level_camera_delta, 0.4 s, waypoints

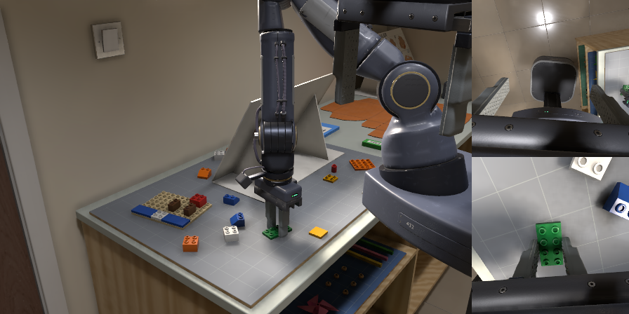R 80 553 876, 0 100 0, -58 0 82, 31. L 144 123 403, 0 100 0, -56 0 83, 110. Base. Camera 577, -1 39 92, 100 3 0

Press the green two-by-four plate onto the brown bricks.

R465461515500521500470 L500500500500500500500 B500500500
